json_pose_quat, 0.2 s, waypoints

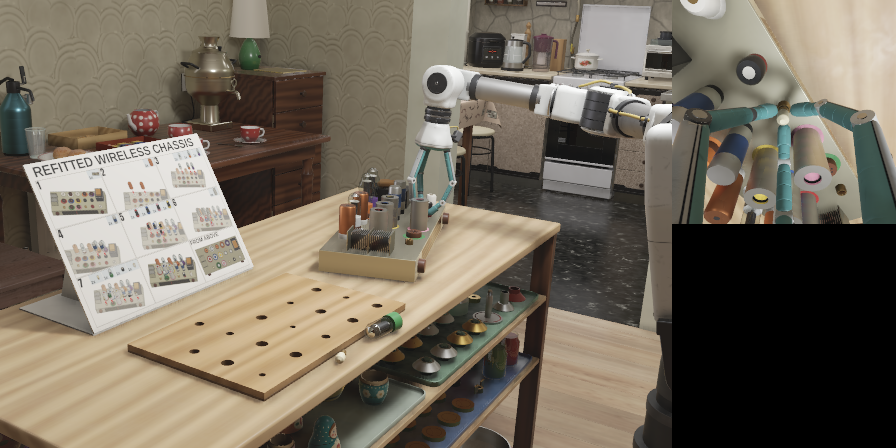R 664 -428 81, 5 8 -100, -71 70 1, 18, tips 0 -15 199, 13 7 199, -13 8 199. Base. Camera -108 1177 548, 51 -81 -28, -84 -54 3
{"arm": {"position": [0.664, -0.428, 0.081], "rotation": [0.040, -0.385, 0.922, 0.025], "gripper": 0.018, "thumb": [0.000, -0.015, 0.199], "index": [0.013, 0.007, 0.199], "middle": [-0.013, 0.008, 0.199]}, "base": [0.000, 0.000, 0.000]}

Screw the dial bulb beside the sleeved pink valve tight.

{"arm": {"rotation": [0.041, -0.410, 0.911, 0.021], "gripper": 0.019, "thumb": [0.000, -0.016, 0.200], "index": [0.014, 0.007, 0.200], "middle": [-0.014, 0.008, 0.199]}}
